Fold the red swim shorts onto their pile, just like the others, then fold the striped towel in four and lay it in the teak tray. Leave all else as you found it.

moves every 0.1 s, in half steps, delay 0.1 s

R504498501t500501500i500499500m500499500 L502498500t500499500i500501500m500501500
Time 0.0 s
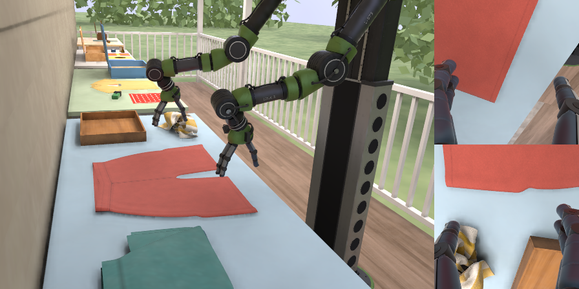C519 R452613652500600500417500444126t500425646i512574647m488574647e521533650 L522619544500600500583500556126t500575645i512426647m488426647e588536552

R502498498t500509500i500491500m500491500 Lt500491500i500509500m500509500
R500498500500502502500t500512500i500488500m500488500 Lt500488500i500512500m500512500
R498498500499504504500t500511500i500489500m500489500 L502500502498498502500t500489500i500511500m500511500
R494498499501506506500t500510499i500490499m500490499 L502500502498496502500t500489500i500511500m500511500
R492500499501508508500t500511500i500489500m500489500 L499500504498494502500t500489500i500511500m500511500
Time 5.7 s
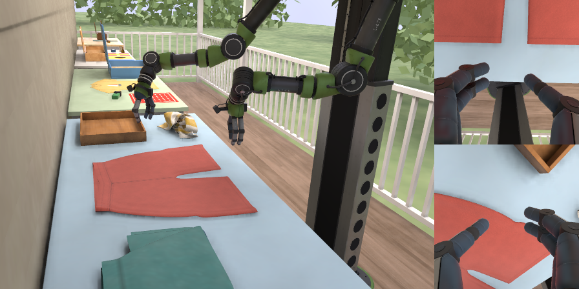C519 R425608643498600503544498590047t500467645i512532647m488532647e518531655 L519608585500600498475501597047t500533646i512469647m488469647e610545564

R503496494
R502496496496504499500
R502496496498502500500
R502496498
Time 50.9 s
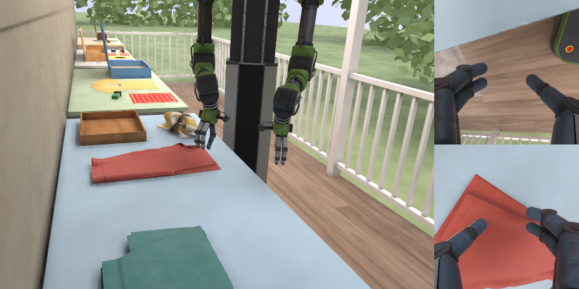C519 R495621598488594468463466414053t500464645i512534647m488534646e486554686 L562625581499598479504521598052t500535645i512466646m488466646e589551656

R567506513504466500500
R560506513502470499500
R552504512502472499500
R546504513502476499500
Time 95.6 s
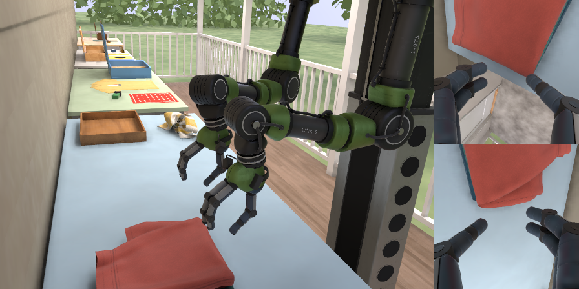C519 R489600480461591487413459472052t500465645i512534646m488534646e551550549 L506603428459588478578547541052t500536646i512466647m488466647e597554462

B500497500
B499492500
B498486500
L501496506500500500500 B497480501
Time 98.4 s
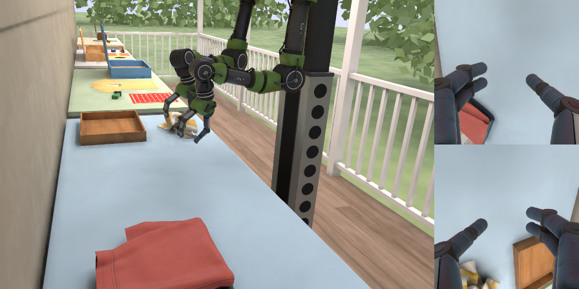C519 R460600628462591486414459470052t500465645i512534646m488534646e520550694 L478603577459588477577547543052t500536646i512466647m488466647e568554609

B492437501
B493441501
B493445501
B494450501
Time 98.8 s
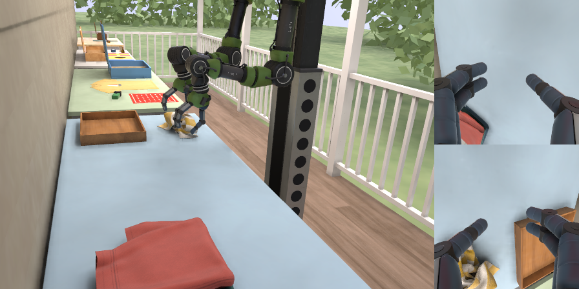C519 R454600654462591486414459470052t500465645i512534646m488534646e515550720 L473603602459588477577547543052t500536646i512466647m488466647e563554635

B494454501
B495459501
B496464501
B496470500
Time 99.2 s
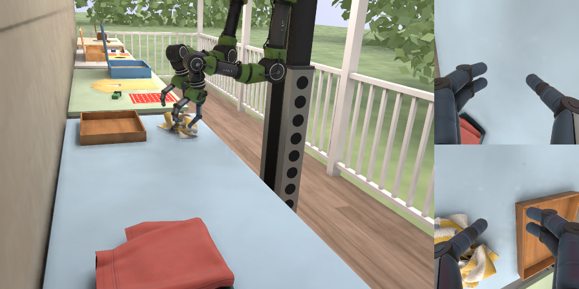C519 R451600671462591486414459469052t500465645i512534646m488534646e510550739 L469603620459588477577547543052t500536646i512466647m488466647e559554654

B497475500
L502500498 B498481500
B499486501
B499492500
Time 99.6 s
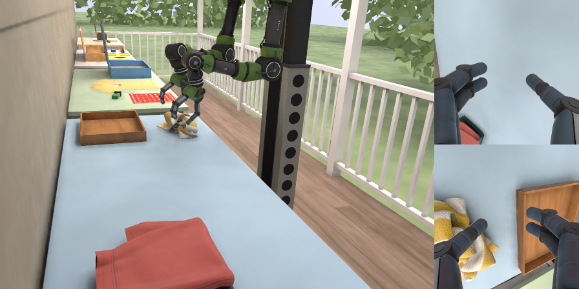C519 R448600681462591486414459469052t500465645i512534646m488534646e508550750 L467603629459588477577547543052t500536646i512466647m488466647e556554665

hold
hold
hold
E507499
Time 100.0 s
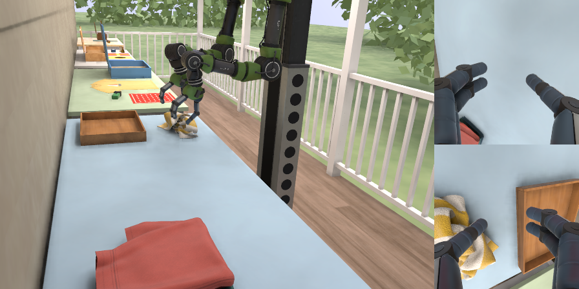C519 R448600682462591486414459469052t500465645i512534646m488534646e508550752 L466603630459588477577547543052t500536646i512466647m488466647e556554667

E529496
E560491
E586488
E594487
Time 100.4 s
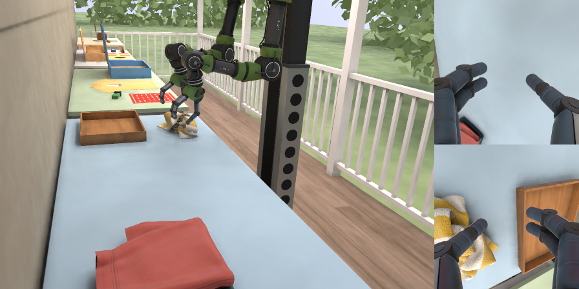C519 R448600682462591486414459469052t500465645i512534646m488534646e508550752 L466603630459588477577547543052t500536646i512466647m488466647e556554667

E579489
hold
hold
hold
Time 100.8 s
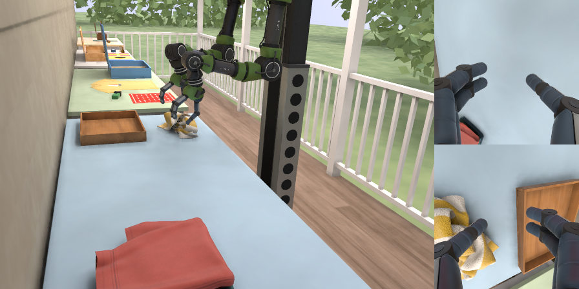C519 R448600682462591486414459469052t500465645i512534646m488534646e508550752 L466603630459588477577547543052t500536646i512466647m488466647e556554667

hold
hold
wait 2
R501498504500502500500t500505500i500495500m500495500 L502500505t500494500i500505500m500505500
R497498508501504498500 L504500512
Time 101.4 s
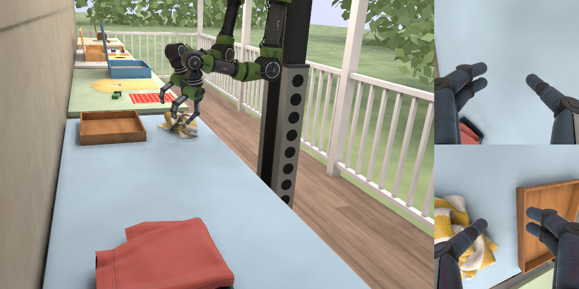C519 R448600682462591486414459469052t500465645i512534646m488534646e508550752 L466603630459588477577547543052t500535646i512466647m488466647e556554667

R493500514499510497500t500505500i500495500 L505502523501502498500i500505500m500505500
R491500520499514496500t500501500i500499500m500499500 L506504532501504496500i500501500m500501500
R486502527499520496500t500508498i500494499m500494499 L508508543t500492498i500505499m500506499
R482504534498526493500t500502500i500497500m500497500 L511510553502506494500t500498500i500503500m500502500
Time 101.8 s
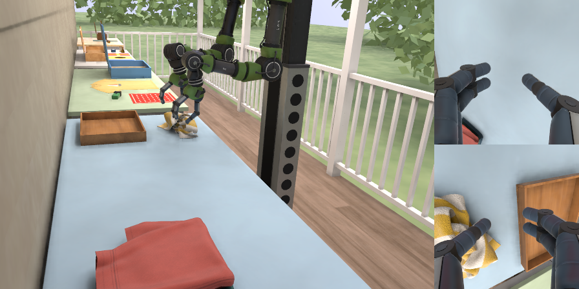C519 R447600684462592488412461474043t500470645i512530646m488530646e507550752 L467603633460589478578546543042t500530646i512470647m488471647e557554667

R478504539499532491500t500507498i500494499m500495499 L514514562502506494500t500494498i500505499m500505499
R476506544500536489500t500498501i500500501m500500501 L514516569504508495500t500502500i500500501m500499500
R474506548500538487500 L514518573505508493500i500499500m500499500
R474506550500538487500 L516520574505508493500t500503501
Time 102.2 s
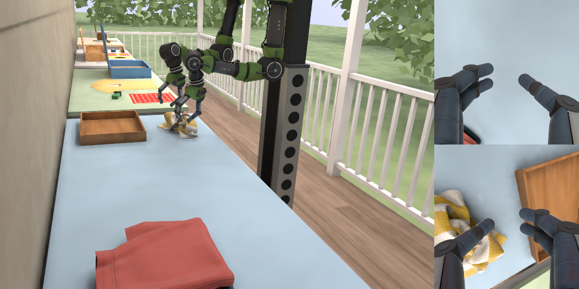C519 R443601690465594494407465489035t500474645i512526646m488526646e506550754 L469606643462590480581543541035t500526645i512474646m488474646e559554668

R476506551500540487500i500501500m500501500 L516522574503508492500
R476508551500540487500 L517522572505510493500
R476510549500540487500 L515522571505510493500
R476512549500540487500 L516524569505508493500
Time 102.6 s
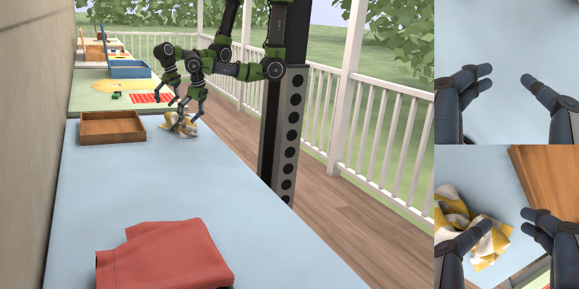C519 R439603698472596501405472510038t500472645i512527647m488527647e504550755 L471609654465592484584539537038t500528645i512473646m488473646e561554669

R479512548500540487500 L516524567505508493500
R480514546498540487500 L517526565503508492500
R481518546496540486500 L517526561503508492500
R480522546494540487500 L517528561503506492500
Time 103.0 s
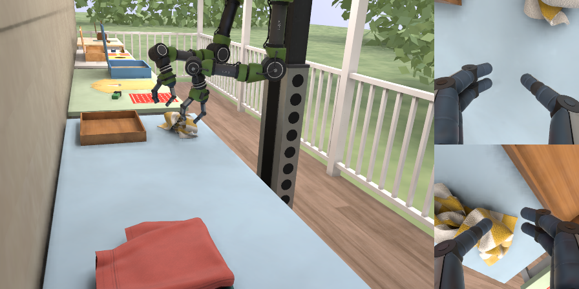C519 R435605706481598506408480533038t500472645i512527647m488527647e501550757 L474614666468594487588535534038t500528645i512473646m488473646e562554668

R481530546492540487500 L517530559505506491500
R482536545492538487500 L517530559505504491500
R483540543490538486500 L517532555505504491500
R483544541490536486500 L515532552503504492500
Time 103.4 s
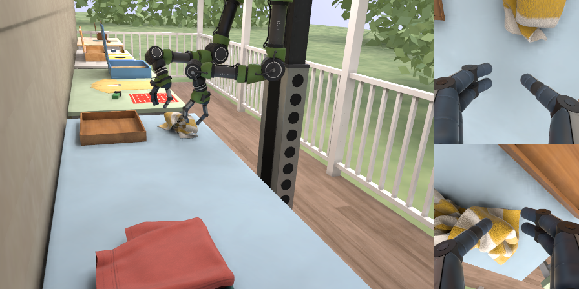C519 R432611713490599505416488553038t500472645i512527647m488527647e500550760 L476619675472596490590530532038t500528645i512473646m488473646e562554668

R485544537491534488500 L516530546503504492500
R488542534493532489500 L513528541502504494500
R491536526494526492500 L511524534504504495500
R494530523494522492500 L510520527
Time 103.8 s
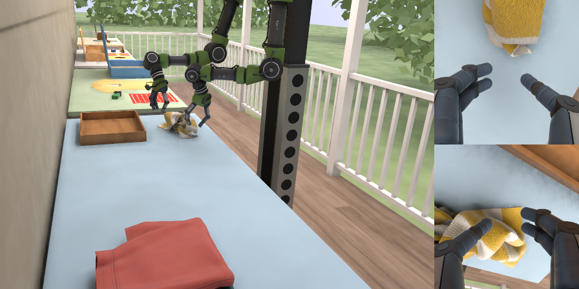C519 R430617718496600502425496566038t500472645i512527647m488527647e498550761 L478623681475596491591526531038t500528645i512473646m488473646e561554668

R497522516496516494500 L508514520501502496500
R498516512497512497500 L505510515
R498508506
hold
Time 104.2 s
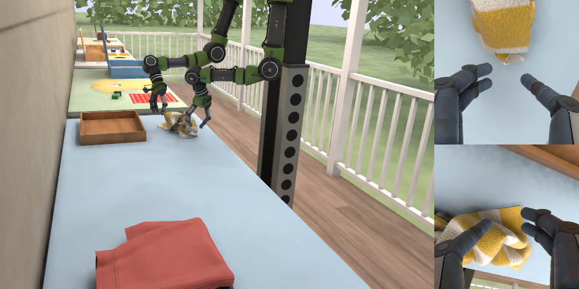C519 R429621720500600500431500573038t500472645i512527647m488527647e497550763 L479626685477597492592524530038t500528645i512473646m488473646e560554669

L504500501
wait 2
R504494499 L496496499501502503500
R506488500 L491492497501504503500
R513476500 L480484491502506507500
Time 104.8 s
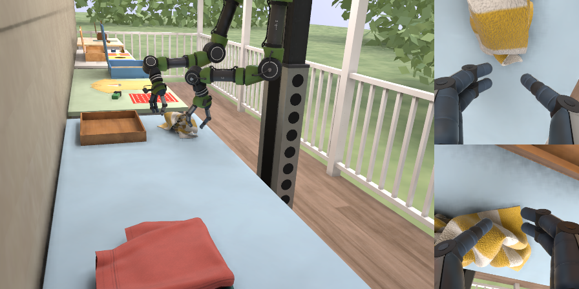C519 R429621720500600500432500573038t500472645i512527647m488527647e498550763 L479626685477597492592525530038t500528645i512473646m488473646e559554669

R518466502502502501500 L471478486501508509500
R527454501 L461470480502512513500
R538446501501504503500 L451464472503516516500
R551448499503504503500 L445460464502520518500
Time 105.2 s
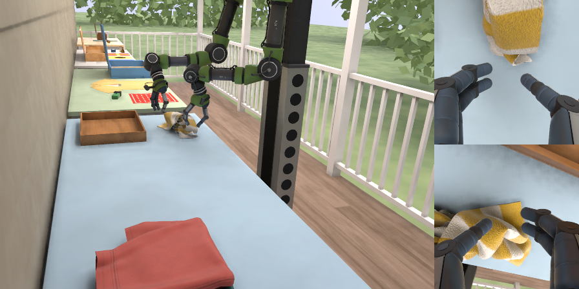C519 R431617721500600501432499574038t500472645i512527647m488527647e500551764 L475623683473596494592528526038t500528645i512473646m488473646e558554669

R563458501503506503500 L443458457500524519500
R576474501 L448462454498524516500
R583486504504506501500 L455466454497522514500
R592494505504504501500 L464472458496520511500
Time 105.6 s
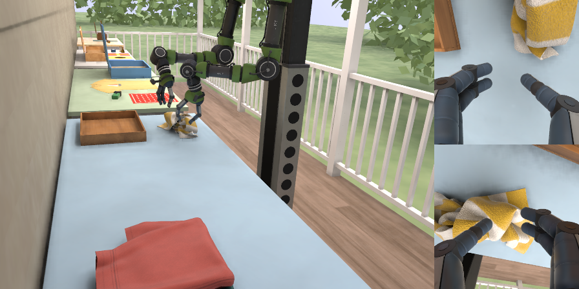C519 R440610721498600502434497575038t500472645i512527647m488527647e509553766 L466617677463593499592536516038t500528645i512473646m488473646e556554669

R592498505503504503500 L470476460497520509500
R592498503503504503500 L477480458495520507500
R592500497503506503500 L480484455496520505500
R587502482503506503500 L481488445495524502500
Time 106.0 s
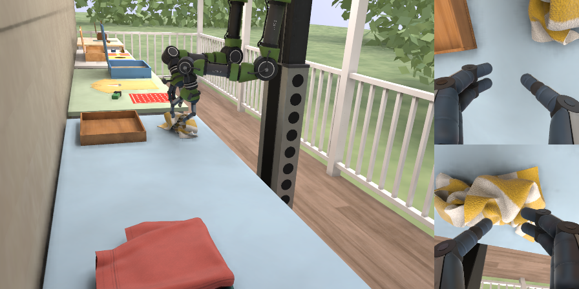C519 R454609721496600504436495577038t500472645i512527647m488527647e522554772 L460613670458591502591542505038t500528645i512473646m488473646e553554668

R578506464503506503500 L485492435496528501500
R567512449503506503500 L491498431494528498500
R555516441 L498504434496526494500
R542518443502504501500 L504508446496522494500
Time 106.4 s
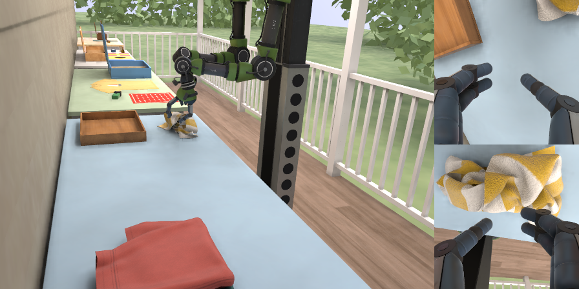C519 R468610716494600507439491579038t500472645i512527647m488527647e530554777 L457612660458591506590542489038t500528645i512473646m488473646e550553667

R531518449502502501500 L506510458496518492500
R520514461 L508508471498512495500
R514510471500502500500 L507506479498508495500
hold
